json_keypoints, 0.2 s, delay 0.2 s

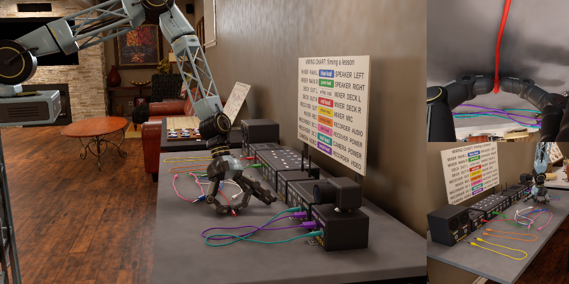R 679 -302 7, 5 -44 -90, 98 -14 12, 6, tips 0 -17 157, 30 122 159, 0 12 160, -30 124 157. Camera 285 -1398 469, 29 94 -20, 95 -30 -3
{"arm": {"points": [672.8, -249.2, 114.9, 666.0, -300.1, 5.6, 691.5, -303.6, 8.8], "thumb": [0.0, -17.4, 157.2], "index": [30.3, 122.2, 159.2], "middle": [0.0, 11.9, 160.0], "ring": [-30.3, 124.5, 156.6]}}

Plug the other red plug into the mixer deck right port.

{"arm": {"points": [672.8, -248.8, 118.8, 668.9, -300.2, 10.0, 688.9, -302.9, 12.5], "thumb": [0.0, -7.7, 152.0], "index": [30.3, 120.8, 159.7], "middle": [0.0, -4.9, 149.8], "ring": [-30.3, 120.5, 160.6]}}
